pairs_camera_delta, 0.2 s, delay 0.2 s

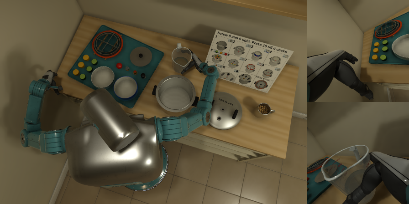R 176 -253 1461, -84 9 54, 9 -95 30, 96, tips 15 -32 111, 21 118 117, 4 119 118. L -545 -102 1313, 4 30 95, 28 91 -30, 96, tips 15 12 123, 21 -106 124, 4 -106 125. Base. Camera 1395, -5 -30 -95

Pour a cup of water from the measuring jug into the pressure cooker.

R: position x=+0 y=+0 z=+0 thumb thumb_x=+0 thumb_y=+0 thumb_z=-1 index index_x=+0 index_y=-1 index_z=+1 middle middle_x=+0 middle_y=-8 middle_z=+5 | L: position x=+0 y=+0 z=+0 | base forward=+0 left=+0 turn_left=+0.0
